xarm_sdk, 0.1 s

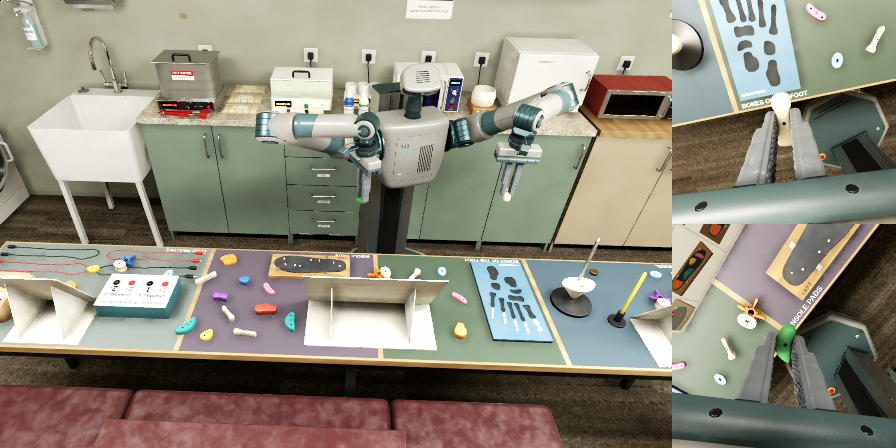R 408 -336 318, 1 0 -100, -99 -16 -1, 19. L 567 109 364, 1 0 -100, -38 -92 0, 15. Base. Camera 1593 -802 1178, -76 24 -61, 29 96 2
right.set_servo_cartesian([408.1, -336.5, 318.2, -179.4, -0.1, -80.9])
right.set_gripper_position(127)
left.set_servo_cartesian([567.5, 109.4, 363.6, -179.8, -0.6, -22.5])
left.set_gripper_position(101)
base.move(0.0, 0.0, 0.0)

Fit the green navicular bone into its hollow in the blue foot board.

right.set_servo_cartesian([412.5, -337.1, 316.2, -179.8, 0.0, -81.0])
right.set_gripper_position(0)
left.set_servo_cartesian([572.0, 108.8, 361.1, -180.0, -0.2, -22.4])
left.set_gripper_position(0)
base.move(31.8, -0.1, 0.9)
